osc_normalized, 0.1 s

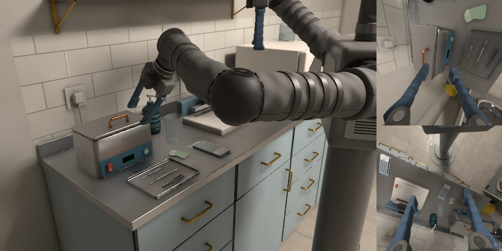R 327 -94 1279, 0 0 -100, -12 99 0, 124. L 659 176 1100, 56 -15 -82, -72 40 -57, 56. Camera 252 1011 1410, 27 -89 -37, -96 -28 -2

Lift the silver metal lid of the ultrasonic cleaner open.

[0.000, 0.000, 0.000, 0.000, 0.000, 0.000, -1.00, 0.032, -0.006, -0.042, 0.000, 0.000, 0.000, 0.09]
